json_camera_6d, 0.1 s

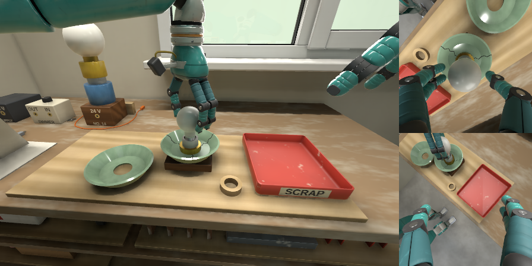R 200 -69 207, -35 61 71, 77 -25 59, 126, tips 0 -75 146, 12 74 147, -12 74 147. L -23 -35 377, -1 87 50, -68 -37 64, 74, tips 0 46 145, 12 -45 146, -12 -45 146. Base. Head 9 29. Camera 277, 0 -87 -49
{"right": {"position": [0.200, -0.069, 0.207], "rotation": [-0.534, -0.753, 0.384, 0.772, -0.249, 0.586], "gripper": 0.126, "thumb": [0.000, -0.075, 0.146], "index": [0.012, 0.074, 0.147], "middle": [-0.012, 0.074, 0.147]}, "left": {"position": [-0.023, -0.035, 0.377], "rotation": [-0.737, 0.330, -0.590, -0.676, -0.370, 0.637], "gripper": 0.074, "thumb": [0.000, 0.046, 0.145], "index": [0.012, -0.045, 0.146], "middle": [-0.012, -0.045, 0.146]}, "base": [0.000, 0.000, 0.000], "head": [0.165, 0.510]}

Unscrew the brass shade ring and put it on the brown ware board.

{"right": {"position": [0.195, -0.055, 0.238], "rotation": [-0.413, -0.755, 0.509, 0.897, -0.240, 0.371], "gripper": 0.126, "thumb": [0.000, -0.075, 0.146], "index": [0.012, 0.074, 0.147], "middle": [-0.012, 0.074, 0.147]}, "left": {"position": [-0.022, -0.035, 0.378], "rotation": [-0.962, 0.130, -0.242, -0.275, -0.472, 0.838], "gripper": 0.075, "thumb": [0.000, 0.047, 0.145], "index": [0.012, -0.045, 0.146], "middle": [-0.012, -0.045, 0.146]}, "base": [0.000, 0.000, 0.000], "head": [0.167, 0.509]}
